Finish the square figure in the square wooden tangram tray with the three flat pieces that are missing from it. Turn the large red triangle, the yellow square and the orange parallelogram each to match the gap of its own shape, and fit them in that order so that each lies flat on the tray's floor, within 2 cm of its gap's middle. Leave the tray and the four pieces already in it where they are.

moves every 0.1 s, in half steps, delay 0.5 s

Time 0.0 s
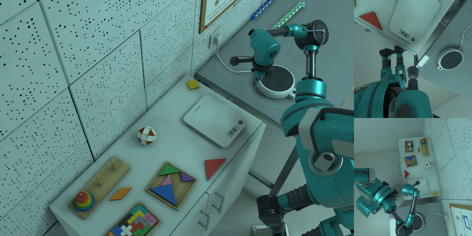C555 R573764470500600500489500599040e623744511

hold
R500504500e489516506
R500516500e468546513
R497530500e456570516
R497542500e463572512
R500552500500500497500e480564509
R500548500e494548503
R500542500e500542500
R500542500e500544500
R500544500e501544499
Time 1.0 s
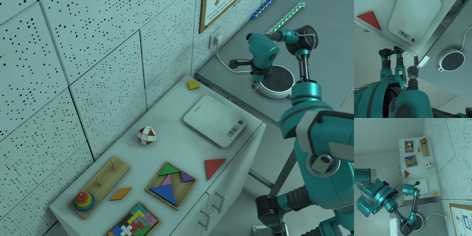C555 R572770470500600500489500599040e616757514

R500544500e503542500
R500540500e503540500
R500540500e504540499
R501538501e506540497
R503528500500500503500e507534496
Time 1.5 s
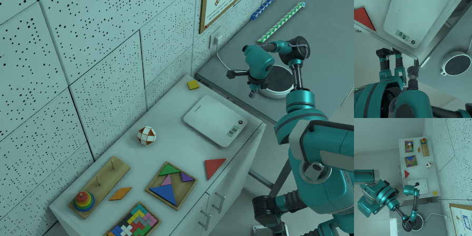C555 R572783470501600500489500599040e615770514

R503514500e506520497
hold
hold
hold
hold
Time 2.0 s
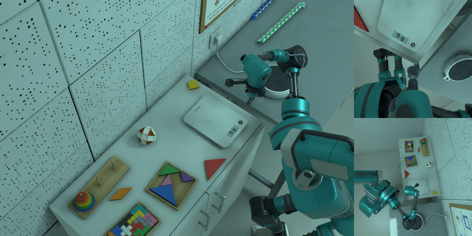C555 R572793470500600500489500599040e616781514

hold
R497502500499502499500
R490508499494506500500
R482516496489510500500e480528509
R473522493483516500500e466544512
R463528486479518499500e453552510
R454532475477520495500e438554506
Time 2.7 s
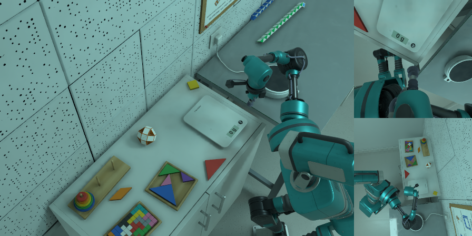C555 R572794470500600500489500599040e616781514

R449534464479522493500e426552504
R443534450482522490500e416548491
R441530434486520489500
R443528424493518487500e396524471
R448522416500518489500e403498464
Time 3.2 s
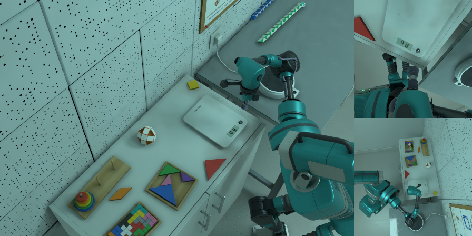C555 R565799467500599485502515599040e605793516

R457516410508518491500e406480456
R462514413514518494500e410466446
R470514420518518498500e425458446
R477514430523518503500e436454445
R482510441523518505500e451450450
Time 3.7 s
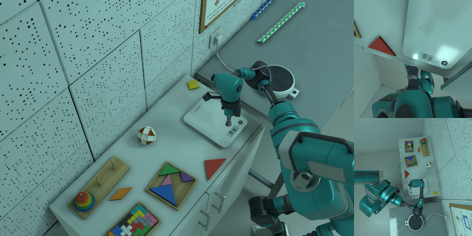C555 R550808450506596473523525594040e579801509

R485508455518516507500e467452456
R490508468516512507500e478460468
R493506479511508506500e484474473
R497502489507506504500e491488486
Re499494496
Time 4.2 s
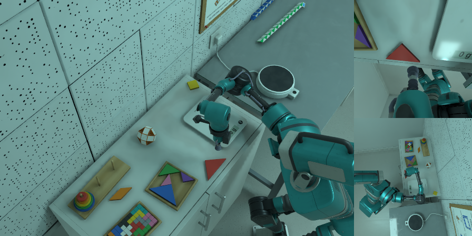C555 R541812428506599489540508591040e558790494

R500500500
hold
hold
R500524500500500500460
R499550501
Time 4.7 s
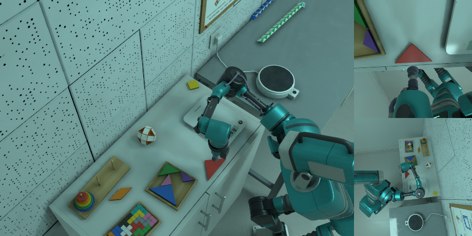C555 R539813421500600500548500588040e555783488

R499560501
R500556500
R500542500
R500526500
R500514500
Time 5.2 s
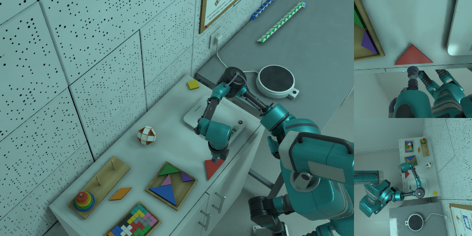C555 R539818421500600500548500588040e554786488

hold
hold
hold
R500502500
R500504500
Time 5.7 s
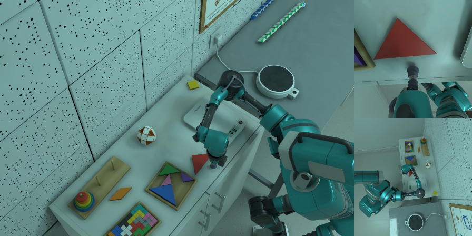C555 R539828421500600500548500588000e554790489

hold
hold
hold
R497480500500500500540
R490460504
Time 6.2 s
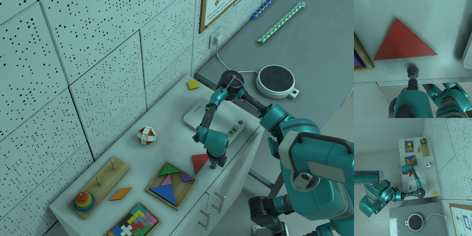C555 R539829421500600500548500588000e554791489

R463462517e507480501
R439474527
R444488523
R463500515
R483502506
R496502501
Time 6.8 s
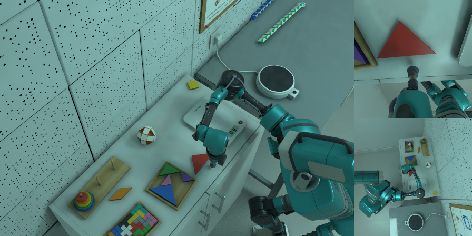C555 R537824422500600500548500588000e555788490

R500500500
hold
R500502500500500500460
R501518501
R503532500
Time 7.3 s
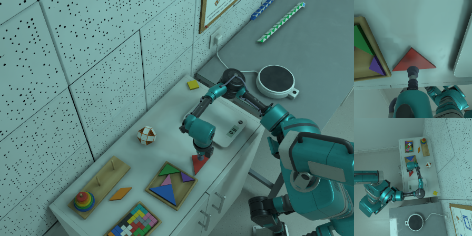C555 R526821427500600500548500588040e555788489

R501532499
R500524500
hold
R500504500
hold
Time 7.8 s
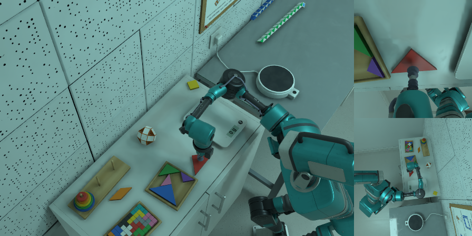C555 R527825427500600500548500588000e555790490

R500502500
R500498500
R499478499
R496456493
R480458463500498500500
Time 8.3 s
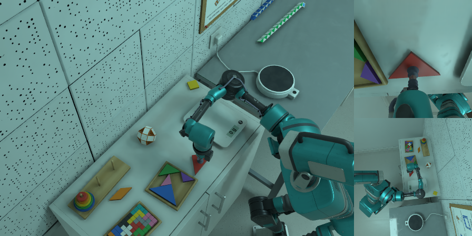C555 R527828427500600500548500588000e555791490

R461472434500494500500
R453486420500494500500e455478425
R453494420499494501500
R454500421499494501500
R457506427499494501500
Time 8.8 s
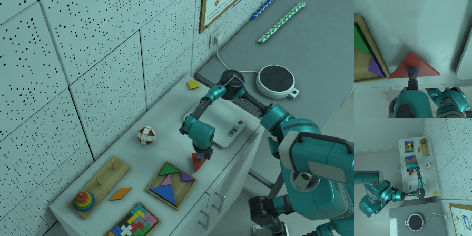C555 R525821423500600500547500588000e552788486

R465512441
R476516456500496503500
R486516478
R496512493
R500506500
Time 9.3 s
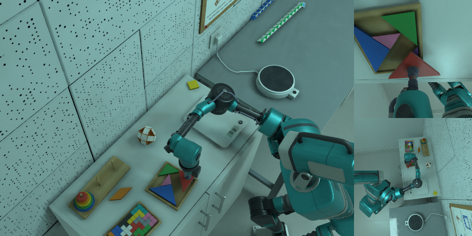C555 R512820402501600500542500591000e541785465

R500502500
hold
hold
R500502500
R499502501500502500500
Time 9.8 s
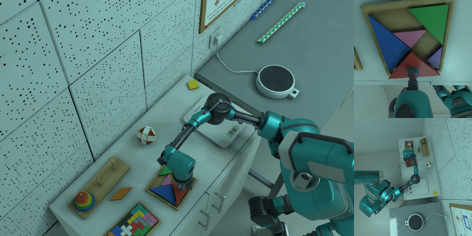C555 R509823396500600500540500591000e539786459

R499504501
R499504501
R500508500
R500510500
R500512500
R500512500
R500508500
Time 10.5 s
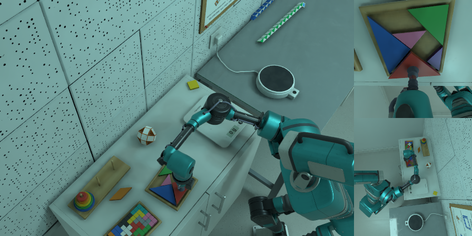C555 R508824396500600500541500591000e539787459

hold
hold
R500500500500500500530
hold
hold
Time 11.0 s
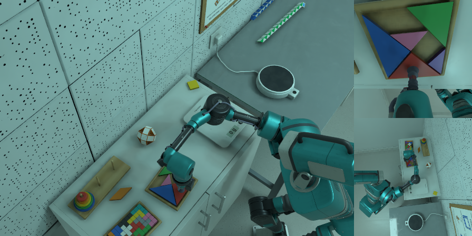C555 R508827396500600500541500591000e539788459

hold
hold
hold
R500482514500502500500
R503464534500504500500
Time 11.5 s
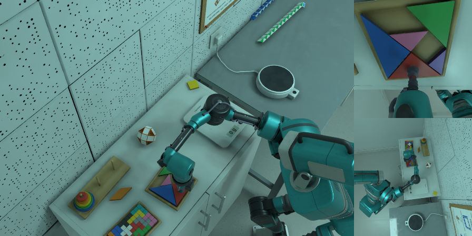C555 R508827396500600500541500591040e539788459

R508466566500508500500
R509476593500512500500
R511482606499512499500e540494584
R512488607500512497500
R511490606501514499500
R511492606501514499500
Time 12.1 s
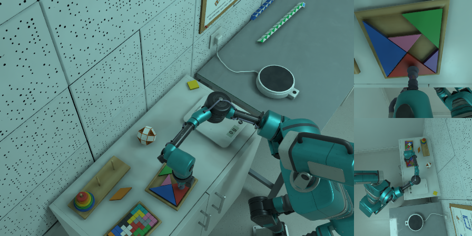C555 R509822402500600500543500590040e541786466

R512494607500512500500
R512496607500512500500
R511496606501514499500
R511496606503514500500
R512496607503512500500e558506543
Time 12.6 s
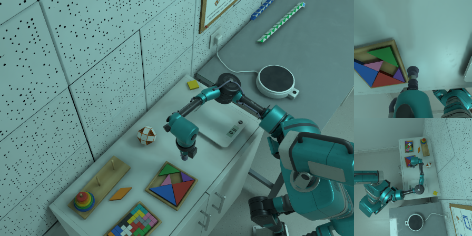C555 R512818431500600500554500584040e554787488

R512498607500512500500
R511500606500514500500
R510500607501514499500
R511500606501512499500
R512504607501512501500
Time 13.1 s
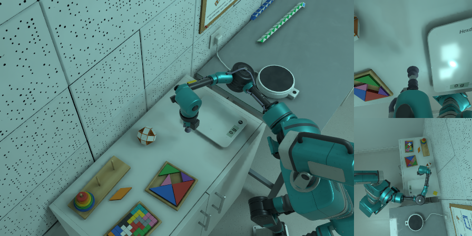C555 R515817460500600500564500577040e570791503

R512506607501514501500
R511506606501514499500
R509508596501512499500
R508512583501510501500
R508516564501508501500
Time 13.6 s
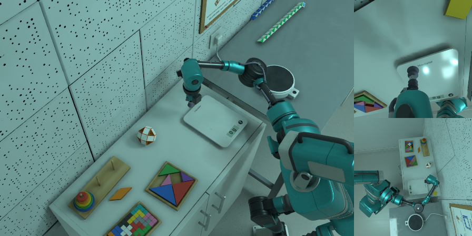C555 R518817490500600499573500568040e582795511

R505518544
R502512521501502499500
hold
hold
hold
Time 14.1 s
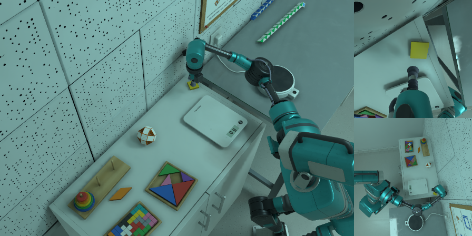C555 R521819516500600499580501559040e587797513

hold
R499518499500500500460
R499534499
R499534499
R499522499
R500512500
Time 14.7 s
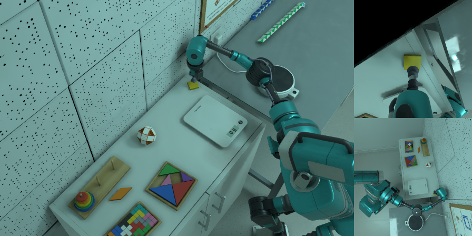C555 R521821520500600500581500558040e587797513

hold
hold
R500476500500500500500
R500454492
R494456458500502500500
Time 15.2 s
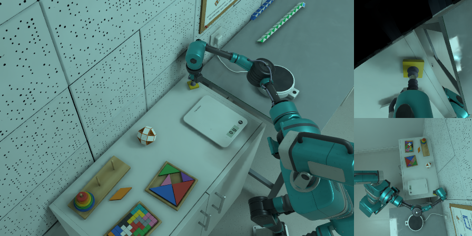C555 R521828520500600500581500558000e589799513

R487472422
R484482405500504500500
R485488404
R485492401499504499500
R485494401
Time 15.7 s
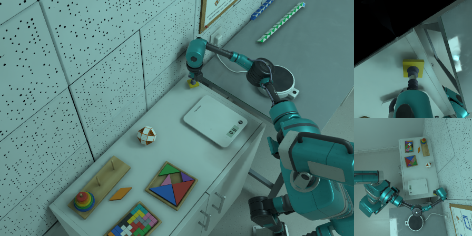C555 R521822518500600500581500558000e587797513

R483496403499502501500
R483498403499504501500
R485498401
R485498404499504499500
R485498404
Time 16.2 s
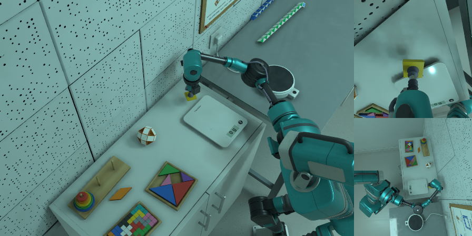C555 R517818492500600500583499555000e579796509

R483500403500502500500
R483500403500504500500
R483502403499504501500
R485502404499504501500
R486502403
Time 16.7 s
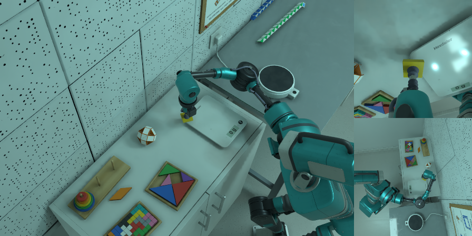C555 R513817465500600500585500553000e566794501

R485504401500502500500
R483506403500504500500
R485508410499504501500
R486510417499502501500
R489514431499502501500e485452452
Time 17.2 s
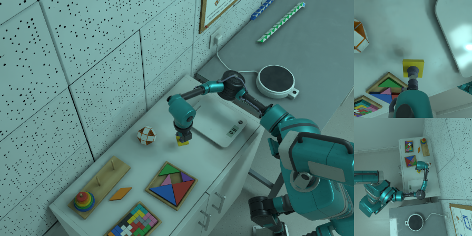C555 R508817438500600500587500550000e551792486

R492518448e495452468
R497514475
R499514493
hold
hold
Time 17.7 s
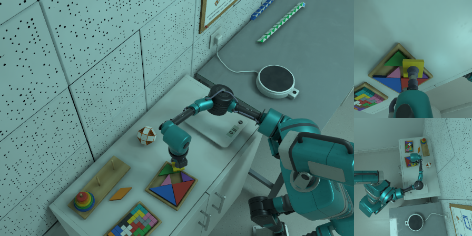C555 R505820413501600500588499548000e542788469

hold
R499504501
R497508500
R497512500
R500514500
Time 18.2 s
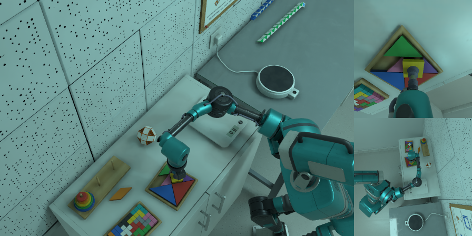C555 R504823408500600500588500547000e541787467

R500514500
R500512500
R500508500
hold
hold
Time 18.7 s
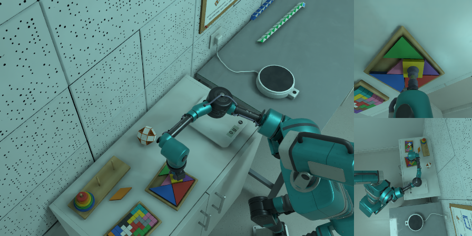C555 R504825408500600500588500547000e541788467

R500500500500500500530
hold
hold
hold
hold
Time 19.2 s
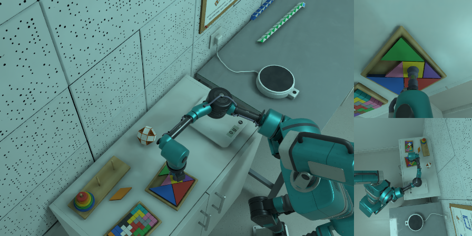C555 R503827408500600500588500547000e541789467

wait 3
R493480499500500503500
R480462495501502507500
R453462488503504517500
R426472481503504528500
R416482480502504533500
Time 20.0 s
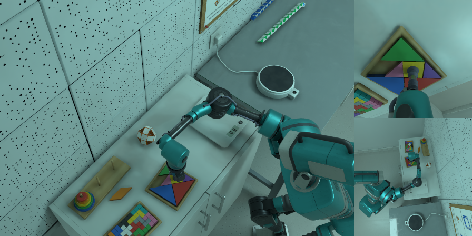C555 R503827408500600500588500547040e541789467

R416486480502504533500
R416490480503504534500
R415494478503504534500
R415496478500504534500
R415500478500504534500
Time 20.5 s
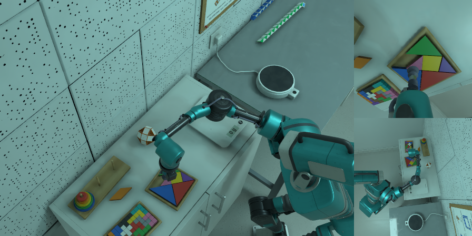C555 R489818404482598502588516544040e540784458

R415504478502504535500
R416506480502504535500
R422510480500504531500
R431514482500502528500
R449520486500502523500
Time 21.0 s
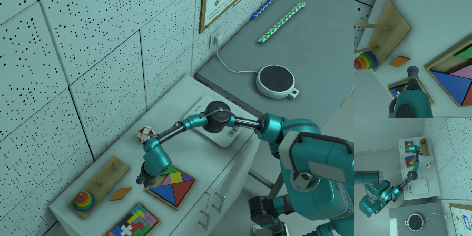C555 R466817398454589504582541541040e538784444

R469522492500502514500
R484514496500500508500
hold
hold
hold
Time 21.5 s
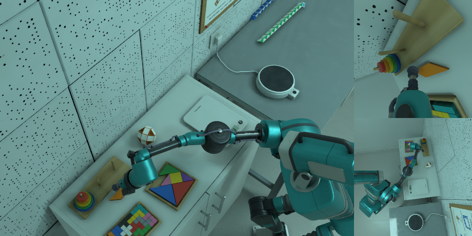C555 R447820394433574507570560539040e538790427

R497514500
R497528500
R499526499
R500516500
R503508497
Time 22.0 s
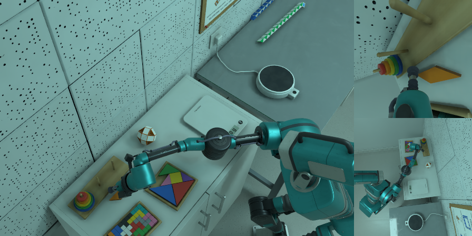C555 R445822393430571507568563539040e538792425

R507504493499498496500
R514500489494498489500
R521500484490498485500
R527500487490496482500
R530502493490496479500
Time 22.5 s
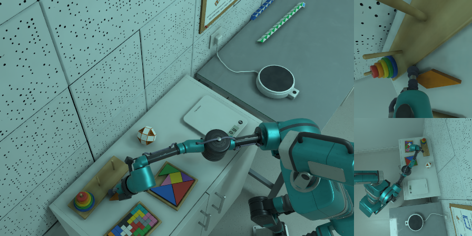C555 R445827393430571507568563539040e537794425

R531502497491498477500
R531502500493498476500
R531502505494496477500
R528504514494498477500
R526502520496498476500
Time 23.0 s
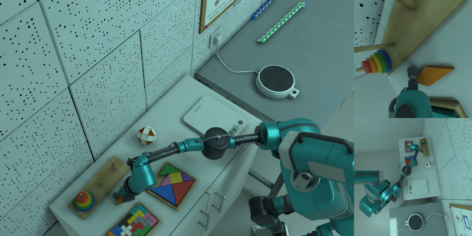C555 R451827390441581499575555536040e537793427

R523502520497498477500
R513502513498500487500
R504502504
hold
hold
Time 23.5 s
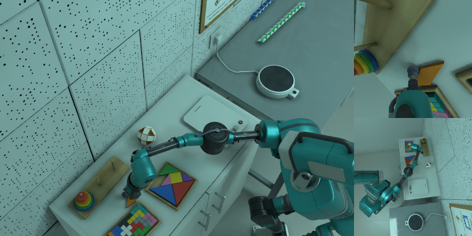C555 R459828392460592493585539535040e536793432

R499484501503492500500
R500468500506484497500
R516466496508480491500
R531474491508476486500
R535488493508476483500
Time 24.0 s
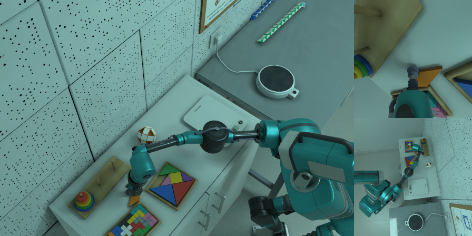C555 R461828394466594492587535535040e536793433

R532498493507478482500
R520500494504486487500
R508500497
hold
hold
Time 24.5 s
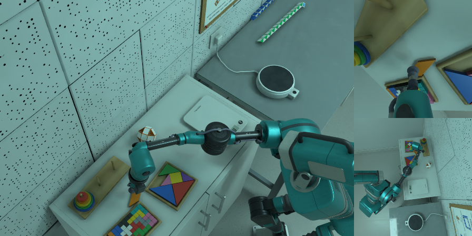C555 R466821392476597493581524554040e537789428

R496520499500500500460
R493538499
R494536500
R499524499
R500512500
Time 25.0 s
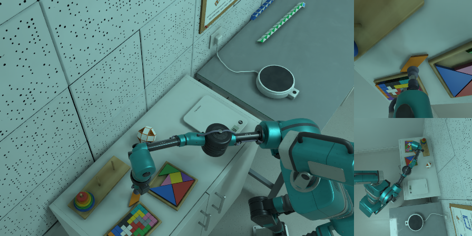C555 R468821392482598494579518559040e538789427

R500506500
hold
hold
R500480500
R503458503500502500500
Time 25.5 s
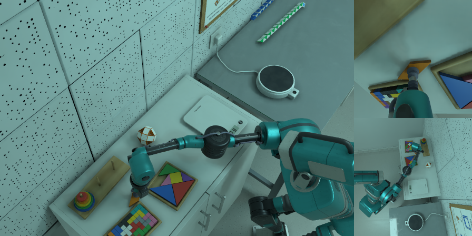C555 R468828391482598493578519559000e537792427

R519458513497512497500
R537470525497522494500
R548484536496526493500
R556492538497528492500
R556498538496528490500
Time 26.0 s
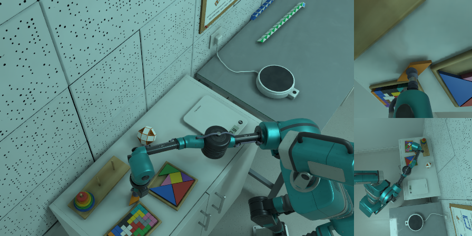C555 R468824392482598494579518559000e538790426

R553502535497528492500
R544508529499524493500e508498552
R534512522499518493500
R520512514499512496500
R506512506
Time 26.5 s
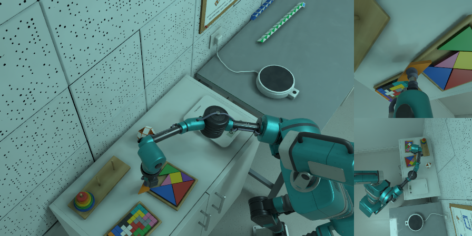C555 R481820400486599495591515538000e537789450

R500508500
R500504500
hold
hold
R500500500506500500500
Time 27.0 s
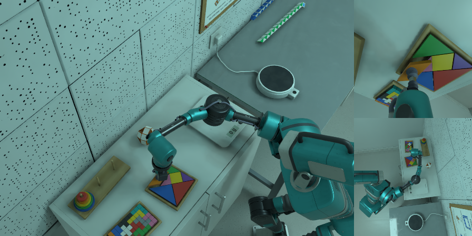C555 R488822406490599495596511524000e539790459

R499502501508502500500
R500504500
R500506500503500500500
R500506500
hold
hold
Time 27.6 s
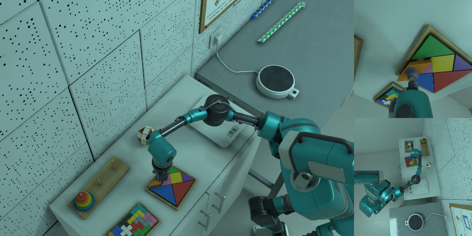C555 R488823406490599498597510524000e538789458

hold
hold
R500502500
R500508500
R500514500
